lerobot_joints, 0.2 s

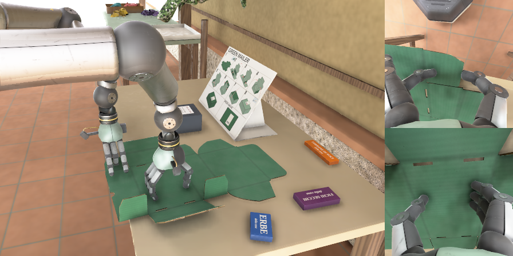R joints 94 7 -127 82 -54 9 -14, 535 -53 19, -1 0 -100, -100 0 1, 86, tips 0 -52 145, 23 51 146, 0 51 146, -23 51 146. L joints 80 44 -112 114 -60 -15 66, 406 170 6, -1 -12 -99, 0 99 -12, 44, tips 0 32 129, 23 -102 129, 0 -30 130, -23 -102 129. Torso joints 751. Base. Camera 300 -792 631, 34 82 -47, 93 -38 1
{"right_j1.pos": 93.6, "right_j2.pos": 7.5, "right_j3.pos": -127.4, "right_j4.pos": 82.2, "right_j5.pos": -54.1, "right_j6.pos": 8.5, "right_j7.pos": -13.8, "right_grip.pos": 68, "right_thumb_x.pos": 0.0, "right_thumb_y.pos": -52.0, "right_thumb_z.pos": 144.7, "right_index_x.pos": 23.0, "right_index_y.pos": 51.5, "right_index_z.pos": 146.1, "right_middle_x.pos": 0.0, "right_middle_y.pos": 51.4, "right_middle_z.pos": 146.0, "right_ring_x.pos": -23.0, "right_ring_y.pos": 51.5, "right_ring_z.pos": 145.9, "left_j1.pos": 79.9, "left_j2.pos": 43.7, "left_j3.pos": -111.5, "left_j4.pos": 114.0, "left_j5.pos": -59.8, "left_j6.pos": -14.7, "left_j7.pos": 66.1, "left_grip.pos": 35, "left_thumb_x.pos": 0.0, "left_thumb_y.pos": 32.1, "left_thumb_z.pos": 128.9, "left_index_x.pos": 23.0, "left_index_y.pos": -102.4, "left_index_z.pos": 129.1, "left_middle_x.pos": 0.0, "left_middle_y.pos": -30.0, "left_middle_z.pos": 130.2, "left_ring_x.pos": -23.0, "left_ring_y.pos": -102.4, "left_ring_z.pos": 129.1, "t1.pos": 751.4, "forward.pos": 0.0, "left.pos": 0.0, "turn_left.pos": 0.0}

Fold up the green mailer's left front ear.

{"right_j1.pos": 92.2, "right_j2.pos": 7.0, "right_j3.pos": -128.0, "right_j4.pos": 81.6, "right_j5.pos": -53.1, "right_j6.pos": 7.1, "right_j7.pos": -13.6, "right_grip.pos": 67, "right_thumb_x.pos": 0.0, "right_thumb_y.pos": -52.9, "right_thumb_z.pos": 145.2, "right_index_x.pos": 23.0, "right_index_y.pos": 49.9, "right_index_z.pos": 146.7, "right_middle_x.pos": 0.0, "right_middle_y.pos": 50.0, "right_middle_z.pos": 147.1, "right_ring_x.pos": -23.0, "right_ring_y.pos": 49.9, "right_ring_z.pos": 146.7, "left_j1.pos": 80.0, "left_j2.pos": 43.1, "left_j3.pos": -111.2, "left_j4.pos": 113.6, "left_j5.pos": -60.0, "left_j6.pos": -14.3, "left_j7.pos": 66.5, "left_grip.pos": 35, "left_thumb_x.pos": 0.0, "left_thumb_y.pos": 31.6, "left_thumb_z.pos": 128.7, "left_index_x.pos": 23.0, "left_index_y.pos": -102.4, "left_index_z.pos": 129.1, "left_middle_x.pos": 0.0, "left_middle_y.pos": -30.3, "left_middle_z.pos": 130.3, "left_ring_x.pos": -23.0, "left_ring_y.pos": -102.4, "left_ring_z.pos": 129.1, "t1.pos": 750.1, "forward.pos": 0.0, "left.pos": 0.1, "turn_left.pos": 0.0}
